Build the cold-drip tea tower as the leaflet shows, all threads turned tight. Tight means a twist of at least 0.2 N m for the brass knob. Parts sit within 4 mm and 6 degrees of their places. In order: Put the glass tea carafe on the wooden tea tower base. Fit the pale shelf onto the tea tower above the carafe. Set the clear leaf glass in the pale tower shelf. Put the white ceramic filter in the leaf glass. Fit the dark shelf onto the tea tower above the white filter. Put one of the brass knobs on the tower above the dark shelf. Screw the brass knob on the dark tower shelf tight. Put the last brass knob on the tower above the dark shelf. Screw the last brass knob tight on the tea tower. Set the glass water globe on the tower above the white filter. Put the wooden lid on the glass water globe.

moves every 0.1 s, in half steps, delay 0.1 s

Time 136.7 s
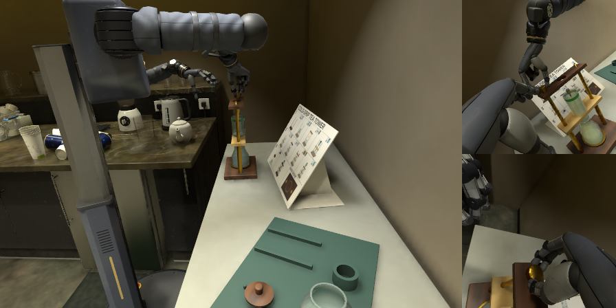C522 R503550552500600500554500584018t515530624i524564625m506563624r490540562l479539556e514495455 L464548574539583460425554539096t515512623i521394624m504394625r487393622l472396602e355542588

R500508503500512500500m500491496r500500497l500500498
R501508502500524500500l500500498
R501508502500532500500r500501497l500501498
R501508502498536501500
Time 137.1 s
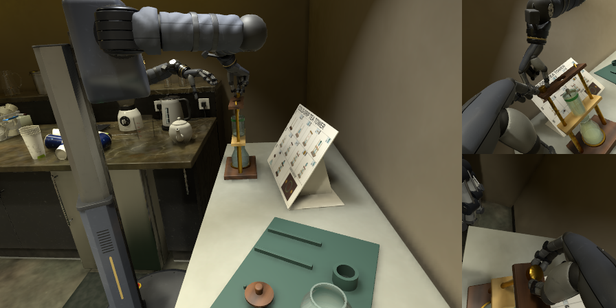C522 R503551553500600501563499577018t513530624i523563625m506563624r491540559l479540553e513496456 L464548575539583460425554539096t515512623i521394624m504394625r487393622l472396602e355542588

R501508502498534501500
R503508500498532501500t508526490m499489496r499501499l500501498
R502508499498530501500e492498522
R502506499498526501500
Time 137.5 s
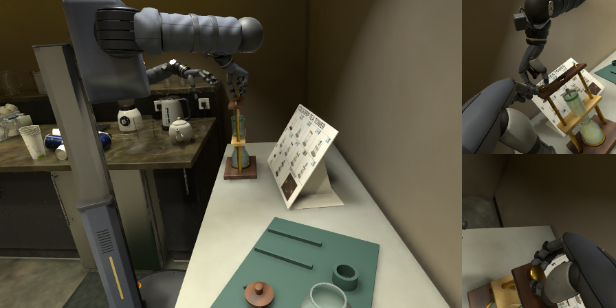C522 R503551553500600501580500561018t511530624i524563624m506564624r490541557l478542551e512497461 L464548575539583460425554539096t515512623i521394624m504394625r487393622l472396602e355542588

R502506499497524500500t509526490r500502499
R502506499498522501500
R502506499500520500500
R502506499500516500500
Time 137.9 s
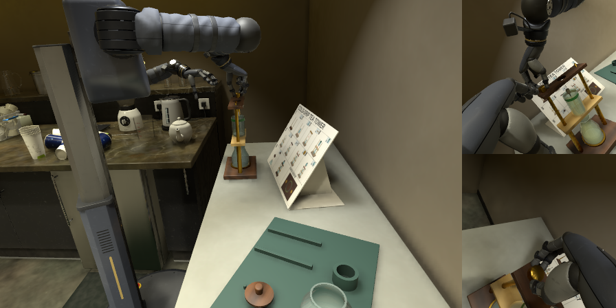C522 R503551553500600501588500547017t511531624i524563624m506564624r490543556l478542551e510496465 L464548575539583460425554539096t515512623i521394624m504394625r487393622l472396602e355542588

R502506499498510501500t511526490
R499506498498506501500
hold
hold
